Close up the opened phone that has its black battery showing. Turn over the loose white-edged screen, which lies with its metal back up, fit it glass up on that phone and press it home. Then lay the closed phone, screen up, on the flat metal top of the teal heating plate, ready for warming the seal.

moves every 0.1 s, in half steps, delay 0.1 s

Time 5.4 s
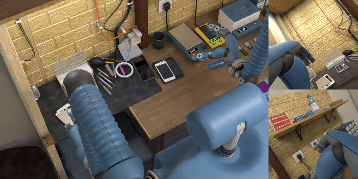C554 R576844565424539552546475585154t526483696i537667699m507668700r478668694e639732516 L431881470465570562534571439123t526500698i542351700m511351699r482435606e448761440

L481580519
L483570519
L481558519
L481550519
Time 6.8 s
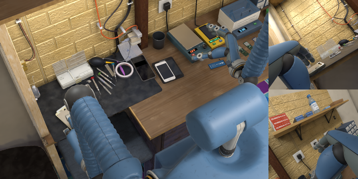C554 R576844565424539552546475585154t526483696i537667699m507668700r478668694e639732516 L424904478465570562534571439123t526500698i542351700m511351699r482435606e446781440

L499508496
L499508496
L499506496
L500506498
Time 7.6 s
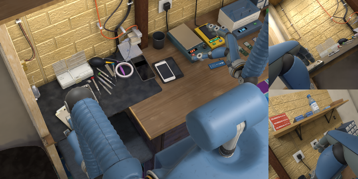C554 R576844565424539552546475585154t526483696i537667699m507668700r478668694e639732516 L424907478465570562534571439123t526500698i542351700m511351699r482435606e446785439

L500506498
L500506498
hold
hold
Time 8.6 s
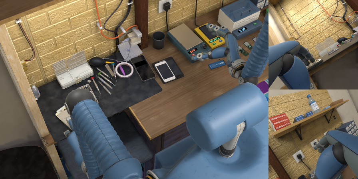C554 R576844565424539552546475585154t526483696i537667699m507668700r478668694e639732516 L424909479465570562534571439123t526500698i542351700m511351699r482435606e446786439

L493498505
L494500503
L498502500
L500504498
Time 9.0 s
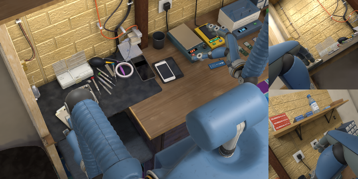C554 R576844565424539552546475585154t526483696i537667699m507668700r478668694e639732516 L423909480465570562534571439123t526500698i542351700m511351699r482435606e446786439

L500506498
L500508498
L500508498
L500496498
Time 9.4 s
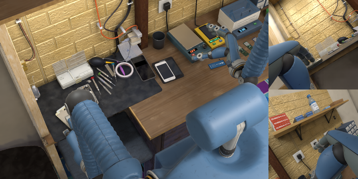C554 R576844565424539552546475585154t526483696i537667699m507668700r478668694e639732516 L423910480465570562534571439124t526500698i542350700m511350699r482435606e446787439

Li500503500m500502500
Lm500503500
hold
hold
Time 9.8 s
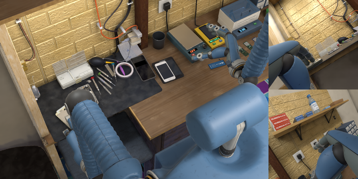C554 R576844565424539552546475585154t526483696i537667699m507668700r478668694e639732516 L423910480465570562534571439123t526500698i542351700m511350699r482435606e446787439

hold
L500502498
L502504498
L508504499m501502501
L516504502
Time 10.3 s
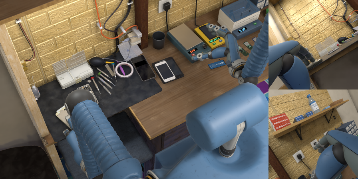C554 R576844565424539552546475585154t526483696i537667699m507668700r478668694e639732516 L423910480465570562534572439123t526500698i542350699m511350699r482435606e446787439

L527502506
L532502509
L536502509i500503501
L533502507
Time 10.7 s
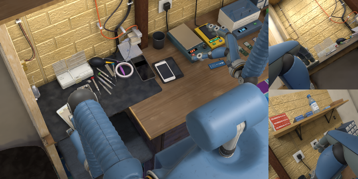C554 R576844565424539553546475585154t526483696i537667699m507668700r478668694e639732516 L427910482465570563534572439124t526500698i542350699m512350700r482435606e448788440

L531502505m500504500
L527502506
L519498503i500504500
L510490501498500498500t500495500i500501500m500501500
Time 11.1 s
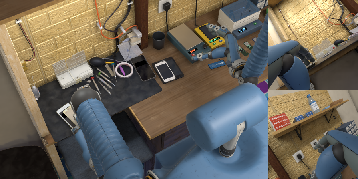C554 R576844565424539553546475585154t526483696i537667699m507668700r478668694e639732516 L432910483465570563534572439124t526500698i541350700m511350700r482435606e450788441

L504478499497494494500t500487500i500499500m500499500
L502466500497488492500t500487500
L502454502496478488500t500488500
L506452501496470486500t500489500
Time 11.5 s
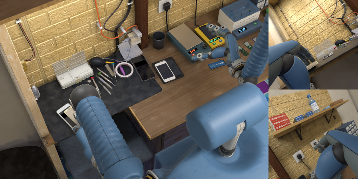C554 R576844565424539553546475585154t526483696i537667699m507668700r478668694e639732516 L433907484464572560540570440111t527487698i541350700m511350700r482435606e450784442

L508452503497464482500t500490500
L508452503497462482500t500491500
L507454503497460482500t500492500
L507454503495462482500t500493500
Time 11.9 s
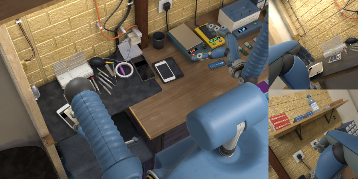C554 R576844565424539553546475585154t526483696i537667699m507668700r478668694e639732516 L434899484459577549560563451099t527475698i541350700m511350700r482435606e447772441

L505458505495462481500t500494500
L501460508495462481500t500495500
L498470512497462482500t500501500i500504501m500504500r500500499
L494476515497462482500t499504500i500503500m500503500r499500500
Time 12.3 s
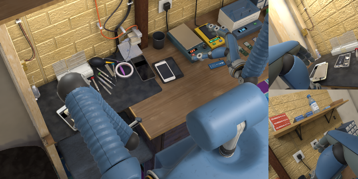C554 R576844565424539553546475585154t526483696i537667699m507668700r478668694e639732516 L435892484458583536577554467092t527468698i541350700m511350700r482435606e443762438

L494482515497462482500t499502500i500510500m500510500r500500501
L492482515497462482500t500499500i500509499m500512500r500500501
L492484515495464481500t500495500i500510500m500512500
L490484516497464480500t500496500i500511500m500512500
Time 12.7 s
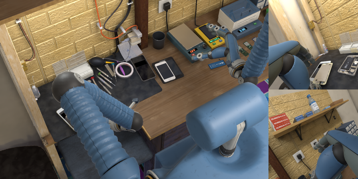C554 R576844565424539553546475585154t526483696i537667699m507668700r478668694e639732516 L434889487460588524589544487082t526470698i541361700m511362700r482435607e440758435

L490484516497462482500t500501500i500512500m500512500
L492484515497462482500t500501500i500511500m500512500
L490484516497462482500i500512500m500512500
L490486514497464480500t500499500i500510500m500506500
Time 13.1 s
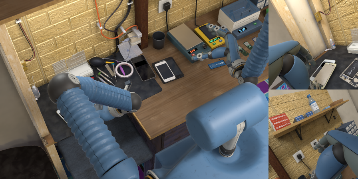C554 R576844565424539553546475585154t526483696i537667699m507668700r478668694e639732516 L433887489466593513594533509066t526468698i541376700m511378700r482435607e437757433

L490494512497464480500t500498500i500505500m500505500
L489502510497464480500t500494499i500503499m500505499r500500498
L487508506497462482500t501483497i500508498m499510497r500500495
L487510506497462482500t500499500i500502500m500501500r500500499
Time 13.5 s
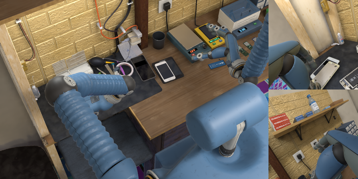C554 R576844565424539553546475585154t526483696i537667699m507668700r478668694e639732516 L432887491476597503592522532053t527464697i541384699m511386699r482435606e434759432

L486512504497462482500t500506501i500498501m500496501r500500502
L486514504497462482500
L484514504499464482500
L486514504500466484500
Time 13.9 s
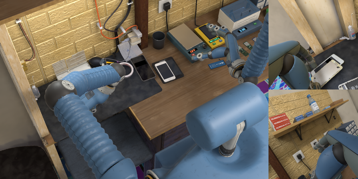C554 R576844565424539553546475585154t526483696i537667699m507668700r478668694e639732516 L430890492487599496583513554055t527466698i541385700m511384699r482435606e433765432

L488510502500474488500
L494506499501482492500
L495500497501492496500
hold
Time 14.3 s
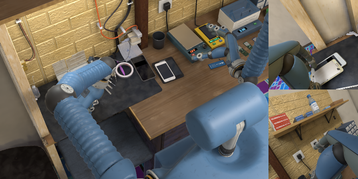C554 R576844565424539552546475585154t526483696i537667699m507668700r478668694e639732516 L429892493496600493574507567056t527466698i541384700m511384699r482435606e432770431

L499498496
hold
hold
L500498498
L496502501
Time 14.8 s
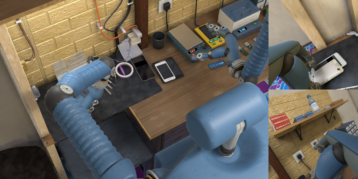C554 R576844565424539552546475585154t526483696i537667699m507668700r478668694e639732516 L428892493496600494574507567056t527466698i541384700m511384699r482435606e432770431

L494506503500498500500
L492508503
L492506503500498500500
L494506501500498500500
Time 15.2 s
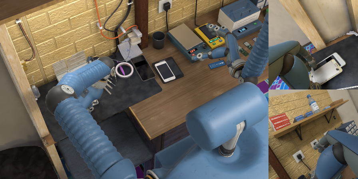C554 R576844565424539553546475585154t526483696i537667699m507668700r478668694e639732516 L428894494496600493573507568056t527466698i541384700m511384699r482435606e433771432

L494504501
L498504498
L500504498
L500506498
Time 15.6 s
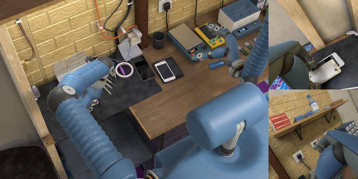C554 R576844565424539552546475585154t526483696i537667699m507668700r478668694e639732516 L427895494497600493573507568056t527466698i541384700m511384699r482435606e433773432

L500506498
L499504496
L499504496
L499496496
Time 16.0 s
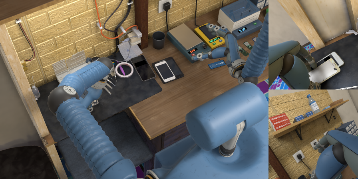C554 R576844565424539552546475585154t526483696i537667699m507668700r478668694e639732516 L427896494496600493573507568056t527466698i541384700m511384699r482435606e434774432

hold
Li501500500
hold
hold
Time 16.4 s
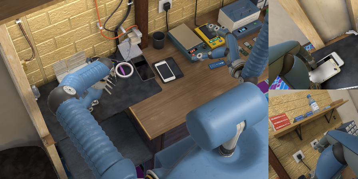C554 R576844565424539552546475585154t526483696i537667699m507668700r478668694e639732516 L427896494496600493573507568056t527466698i542384700m511384699r482435606e434774432

hold
L499498496
L499500496t500496500i499504500m500504500
Lt500488500i499512500m500512500
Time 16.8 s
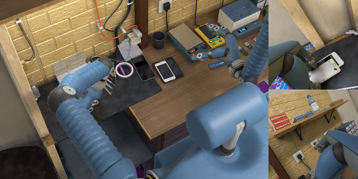C554 R576844565424539552546475585154t526483696i537667699m507668700r478668694e639732516 L427896494496600493573507568056t527466698i542385700m511384699r482435606e434774432

Lt500501500i500512500m500512500
Lt500499500i500499500m500501499
Lt500495499i500496499m500500498r500500497
Lt500488499i500501499m500504498r500500495
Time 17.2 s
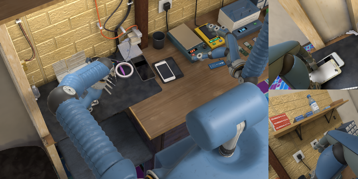C554 R576844565424539552546475585154t526483696i537667699m507668700r478668694e639732516 L427896494496600493573507568047t526465698i542394700m511391701r482435606e433774432

Lr500500495
Lr500500495
L499500496t501494499i499503500r500500495
L500498498t501493498m500506498r500499496
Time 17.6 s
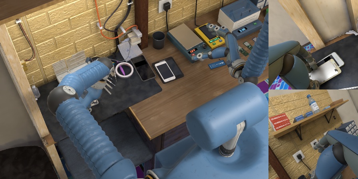C554 R576844565424539552546475585154t526483696i537667699m507668700r478668694e639732516 L427896494496600494573507568040t526457698i542393699m511390700r482435600e433773432

L500494498t501492498i499503499r500499496
L502486498t501491498m500507498r500499496
L501474496
L507462495r500499497
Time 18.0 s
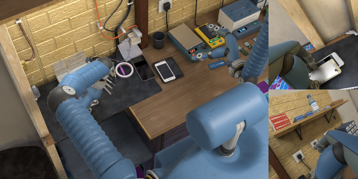C554 R576844565424539552546475585154t526483696i537667699m507668700r478668694e639732516 L427895494496600493573507568040t526458697i541394699m511390700r482434594e433773432

L512456496
L510468497i500503500r500498498
L506484497
hold
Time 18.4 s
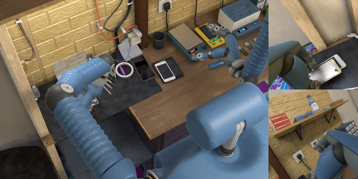C554 R576844565424539552546475585154t526483696i537667699m507668700r478668694e639732516 L428889494496600494573507568039t526458698i541394699m511390700r481433591e433768431

hold
hold
R493494495498498500500t500504501i500496501m500496500r500496500 L506490499504498497500
R485494492496494503500t500511502i500489501m500488500r500488500 L512482500505498493500
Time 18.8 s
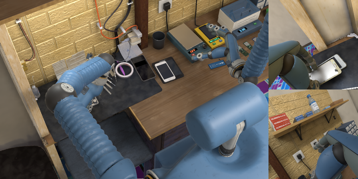C554 R576844565424539552546475585154t526483696i537667699m507668700r478668694e639732516 L429889494496600493573507568039t526458698i541394699m512391700r481432591e433769432

R468494489491486505500t500511501i500488501m500488500r500488500 L525466504510496486500
R453494485487478508500t500512500i500489500m500488500r500488500 L535454507513494478500
R439492481483472509500t500503500i500499500m500499500r500495500 L548442511516490471500
R430490478481470511500t500513502i500493501m500496500r500495500 L554434512519488467500
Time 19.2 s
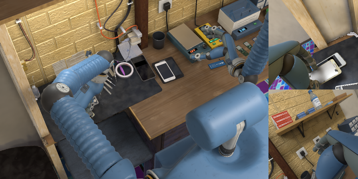C554 R571844563419539545540481589131t527496698i537653700m507654700r478654694e639729515 L433885496504600499571498570039t526458698i541394699m512391700r481432591e429765429

R424490477479468511500t500504500i500499500m500499500r500498500 L559434514521488463500
R422490477477466511500t500515501i500492501m500495500 L557436514521490463500
R422490477477466511500t500496499i500501499m500497500e493480491 L551442515521490463500
R424490479479466509500t500503500i500498500m500497500 L547448515520490461500
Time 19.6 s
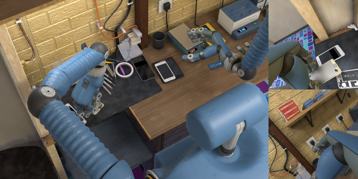C554 R557843558409536522522495597117t527506699i537648701m507651700r478650694e640725513 L444873499523597512564475573039t526458698i542394699m512391700r481432591e421759420

R422492479479468509500t500492499i500503499m500499500 L542452514520490461500
R422492479479468509500 L541454514520490461500
R422494479479468511500m500501500 L541456514521490463500
R422494479479468511500e482518513 L541456514521490463500
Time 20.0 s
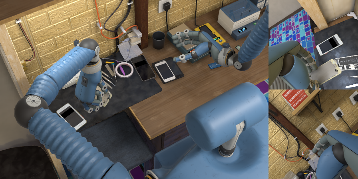C554 R542842553405530497500510600120t526502698i537649700m507649700r478650694e640723512 L454864503542587527551453572039t526458698i542394699m512391700r481432591e412758411

R420494478479468511500 L541458516521490463500
R418492478479468509500 L541458516521490463500
R418494478479468509500 L542460514521490463500
R418494478479470511500 L542458514523490462500
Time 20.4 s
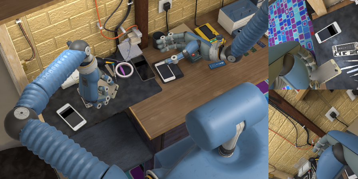C554 R528841548406520473477523595123t526501698i537649700m507649700r478650694e638728515 L462856508557571540534435568039t526458698i542394699m512391700r481432591e405761402

R418496478481470511500 L542460514522490460500
R416496478481470511500 L543460516522488460500
R414494478481470511500 L543462516523490462500
R414496476479470511500 L545462516523490462500
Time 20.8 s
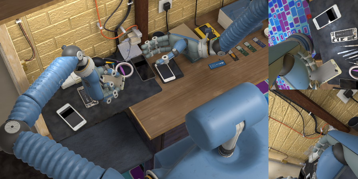C554 R513840543413508451456532584123t527501698i537649700m507649700r478650694e629735518 L471848512568551553513421560039t526458698i542394699m512391700r481432591e400767393

R420496478481472511500 L545462516523490462500
R430498478483476509500 L545462516521490463500
R449496483489484506500 L542464514519490467500
R466496487492492503500 L538468513518492471500
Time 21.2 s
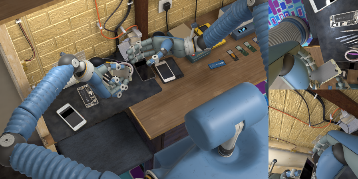C554 R499839539425495434438538568123t527501698i537649700m507649700r478650694e614744521 L479840516573527563491413549039t526458698i542394699m512391700r481432591e396775387

R485496492496498503500 L529476508515494478500
R495496495 L521484505510496484500
hold
hold
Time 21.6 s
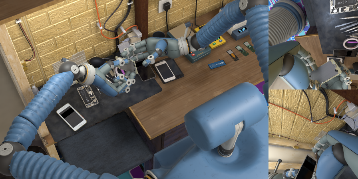C554 R495839537428491431434539564123t527501698i537649700m507649700r478650694e609747521 L485835518572511568476412540039t526458698i542394699m512391700r481432591e395782383

L502498498502500498500
hold
hold
L502496498
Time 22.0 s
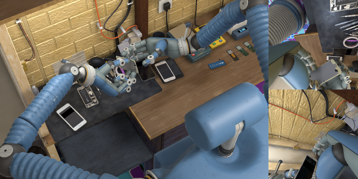C554 R495839537428491432434539564123t527501698i537649700m507649700r478650694e609747521 L485835519572509568474412539039t526458698i542394699m512390700r481432591e395783382

R500496498
R500494498 L504496497
R499492496
L504496497
hold
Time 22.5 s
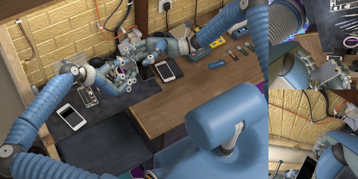C554 R495839537428491432434539564123t527501698i537649700m507649700r478650694e609747521 L486834519572509568474412539039t526458698i542394699m512391700r481432591e395783382

hold
R495498491
R487496482500498502500
R478496473501498504500
R473496470
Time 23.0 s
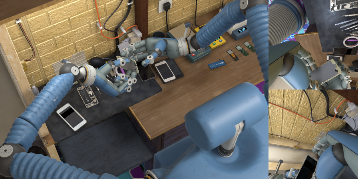C554 R494839536428491431434539564123t527501698i537649700m507649700r478650694e609746521 L486834519572509568474412539039t526458698i542394699m512391700r481432591e395783383

R478496475
R485494482
hold
R499496494
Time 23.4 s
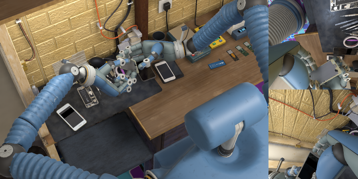C554 R490838532428490431433538564123t527501698i537649700m507649700r478650694e607747521 L486834519572509568474412539039t526458698i542394699m512391700r481432591e395783383

hold
Rt500503500i500496500m500496500r500496500
Rt500511500i500488500m500488500r500488500
Rt500511500i500488500m500488500r500488500
Rt500511500i500495500m500496500r500495500
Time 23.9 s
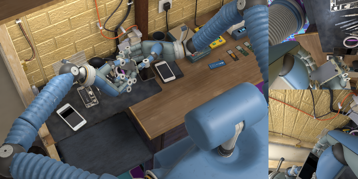C554 R489838531428490431433538564114t527504698i537644700m507644700r478645694e607747521 L486834519572509568474412539039t526458698i542394699m512391700r481432591e395783382

Rt500499500i500499500m500501500r500498500
Rt500504500i500497500m500499499
Rt500509500i500493500m500497499
Rt500510501
Rt500510500i500492500m500496500
R502498498
hold
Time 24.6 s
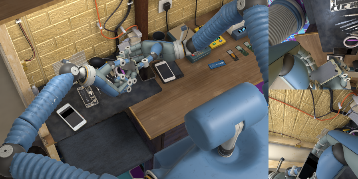C554 R489838532428490431433538564105t526511698i537640700m507643699r478638694e606747521 L486834518573509568474412539039t526458697i541394699m512390700r481432591e395783382

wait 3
Lt502493499i500502500m499505498
Lt501499500i500497500m499500499r500502506
Lt501507500i500491500m500495499r500502508
R502496498 Lt500511500i500489500m500493499r500504512
Li501490501m500494500r500502510
